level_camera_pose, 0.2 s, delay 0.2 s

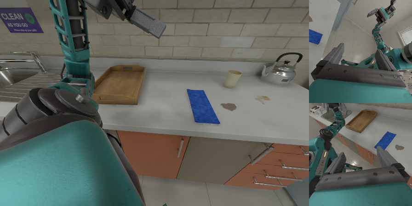R 276 4 63, -59 49 64, 75 4 66, 94. L -3 -10 228, 82 39 -43, -19 -51 -84, 94. Camera 1233, 0 61 79, 100 0 0
R569501266441549564575504566094 L499497307582539457481449416094

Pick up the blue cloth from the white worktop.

L513501319584540463495438421094
